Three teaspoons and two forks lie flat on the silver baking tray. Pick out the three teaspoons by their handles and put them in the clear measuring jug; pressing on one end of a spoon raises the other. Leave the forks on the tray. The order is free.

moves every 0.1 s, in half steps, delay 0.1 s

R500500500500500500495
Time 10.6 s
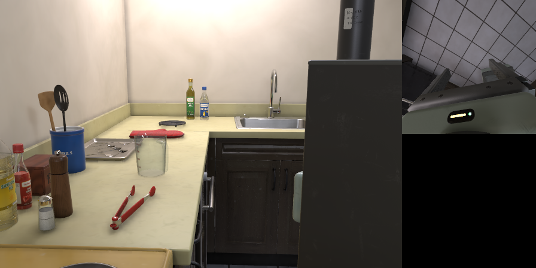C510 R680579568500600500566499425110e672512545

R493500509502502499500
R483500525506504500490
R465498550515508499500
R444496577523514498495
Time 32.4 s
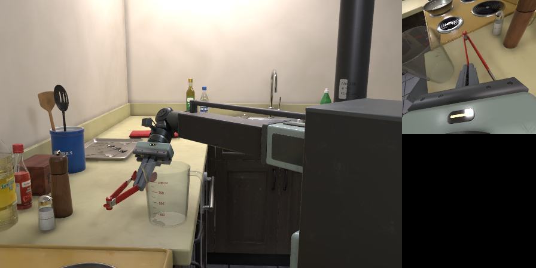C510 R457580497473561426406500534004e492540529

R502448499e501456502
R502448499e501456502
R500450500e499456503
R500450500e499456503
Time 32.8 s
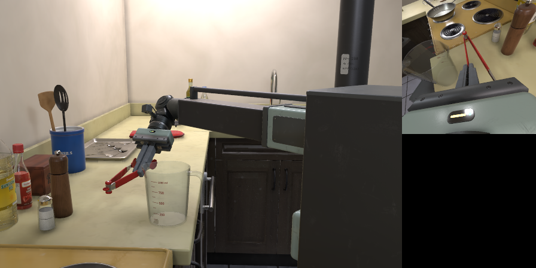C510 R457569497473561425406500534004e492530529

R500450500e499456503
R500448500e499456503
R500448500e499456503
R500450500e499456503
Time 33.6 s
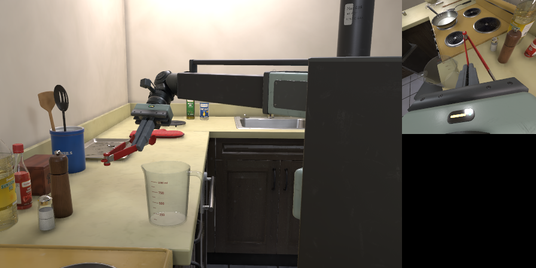C510 R457552497474562426406500534004e492510528

hold
hold
hold
R512492509495508498500
R523482517488520496500
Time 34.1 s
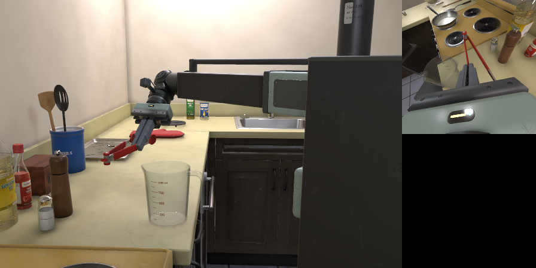C510 R457552497474562426406500534004e492510528

R538470531478536493500
R545460544471550489500
R537458553465558485500
R524460555464560483500
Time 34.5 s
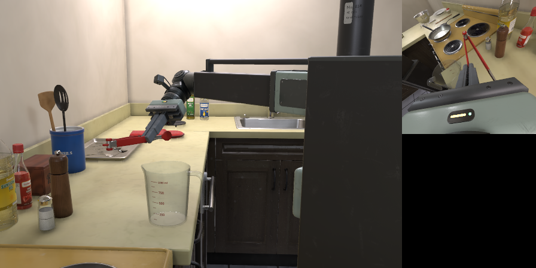C510 R464546504458554427418512556003e507510533

R508464559462560482500
R500466561460560482500
R498470566458558483500
R497472571458558483500
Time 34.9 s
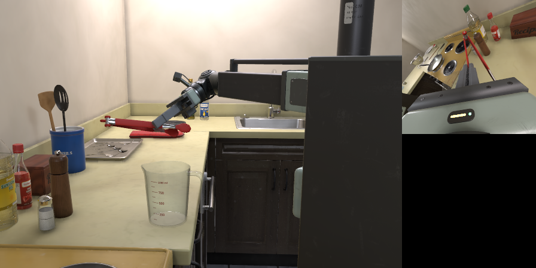C510 R467539517434543439453541579003e525510537

R497474575457558485500
R497476575453556487500
R497476577452554489500
R496478580451554492500
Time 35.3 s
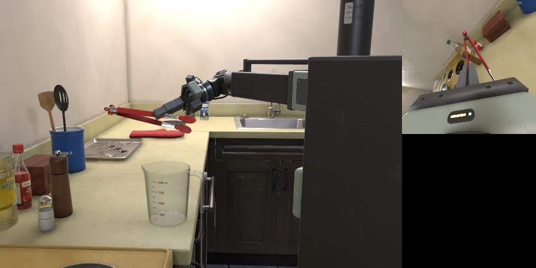C510 R466533533416535459494570571003e535510539

R494480579449554494500
R493480577448552497500
R488482576447550500500
R487482577446550502500
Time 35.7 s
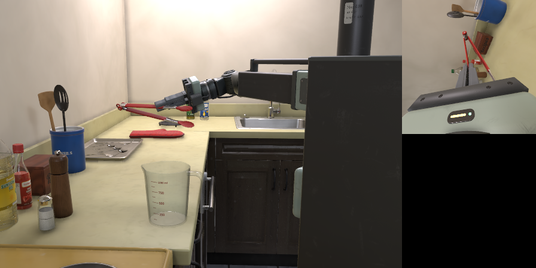C510 R465529550406528483521591537003e539510539

R485482577444548505500
R483484578444546509500
R483484580443546512500
R483486580443546513500
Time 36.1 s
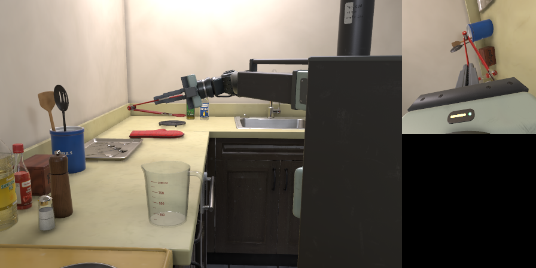C510 R462526569403523509521596482003e537510541

R483486580443544518500
R483488580443542520500
R483488580445542524500
R483490578445542525500
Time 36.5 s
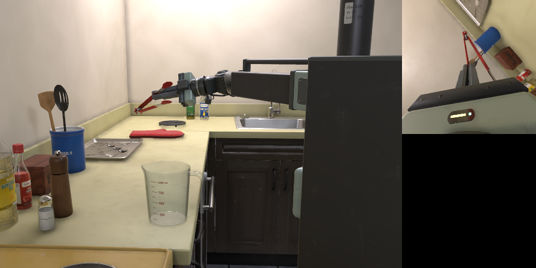C510 R458523587407519531496580440004e531510544

R481492574447542529500
R477492574447542531500
R461492571449540535500
R441494563449536537500
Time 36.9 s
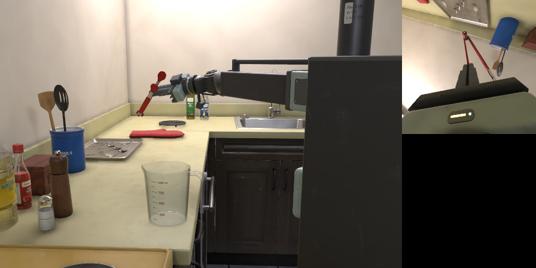C510 R455522602415517550464551421003e524510547

R431496552455532535500
R430496542463526532500
R446496527473518524500
R465498514484510514500
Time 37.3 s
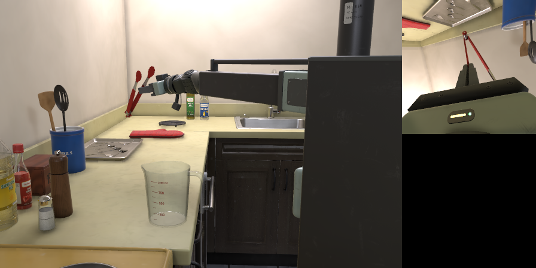C510 R442521614424516563437510423003e507510551

R482498504494506506500
hold
hold
hold
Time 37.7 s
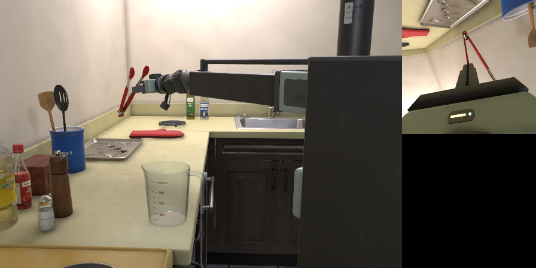C510 R437521616427516566433500426003e501510551

R500500500
R500506500e501506502
R500516500e501518502
R500528500e500530500
R500540500e500538500
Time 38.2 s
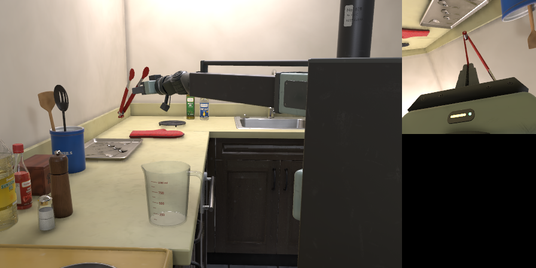C510 R437522616427516566433500426003e501512551

R500550500e501544502
R500558500e501544502
R499554498e500544500
R501550497e500544500
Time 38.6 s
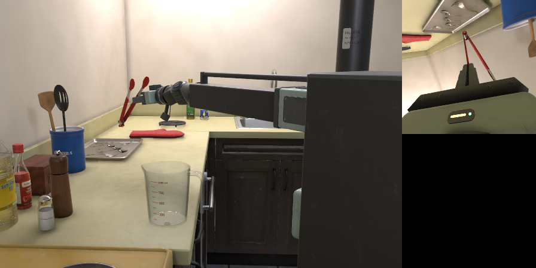C510 R437532616427517566433500426003e501521552

R502546499e501544502
R500548500e501544502
R500548500e501544502
R500548500e501544502
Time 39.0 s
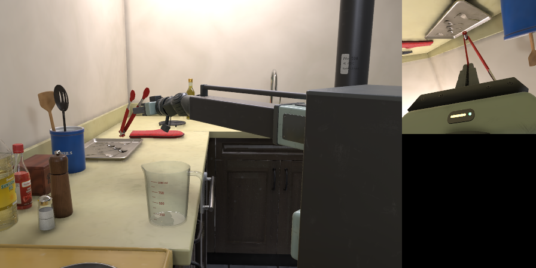C510 R437543616427517566433500426003e501531551

R500548500e501544502
R500548500e501544502
R500548500e500544500
R500546500e501544502
